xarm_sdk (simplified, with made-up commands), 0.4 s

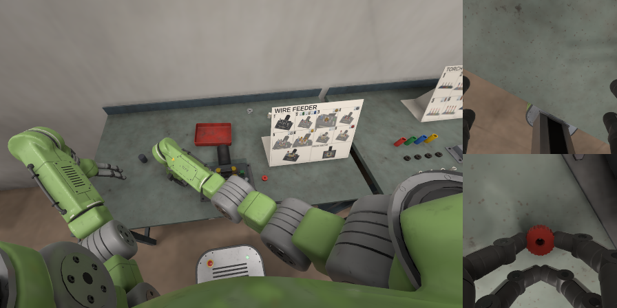R 474 164 37, -1 -1 -100, -57 -82 1, 19, tips 18 -17 146, 18 18 146, -18 5 145, -18 -4 145. L 419 423 205, 0 0 -100, 49 -87 0, 126, tips 18 74 147, 18 -74 147, -18 -74 147, -18 74 147. Base. Head -8 58. Camera 102 -7 825, 52 -8 -85, -14 -99 0
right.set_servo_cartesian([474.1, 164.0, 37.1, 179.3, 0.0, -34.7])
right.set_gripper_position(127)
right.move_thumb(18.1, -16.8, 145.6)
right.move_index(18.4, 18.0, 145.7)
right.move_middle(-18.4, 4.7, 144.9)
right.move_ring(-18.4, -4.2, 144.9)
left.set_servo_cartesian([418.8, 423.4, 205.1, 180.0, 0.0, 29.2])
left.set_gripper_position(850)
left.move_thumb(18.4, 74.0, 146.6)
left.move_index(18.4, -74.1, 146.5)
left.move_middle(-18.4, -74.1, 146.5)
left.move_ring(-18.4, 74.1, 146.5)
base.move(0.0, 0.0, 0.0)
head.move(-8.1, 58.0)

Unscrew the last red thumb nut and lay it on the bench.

right.set_servo_cartesian([474.3, 163.7, 21.1, 180.0, 0.0, -40.0])
right.set_gripper_position(26)
right.move_thumb(18.3, 17.6, 125.0)
right.move_index(18.4, -28.4, 113.4)
right.move_middle(-18.4, -37.3, 108.1)
right.move_ring(-18.4, 38.4, 108.4)
left.set_servo_cartesian([418.9, 423.4, 205.0, 180.0, 0.0, 29.2])
base.move(0.1, 0.0, 0.0)
head.move(-8.2, 57.8)
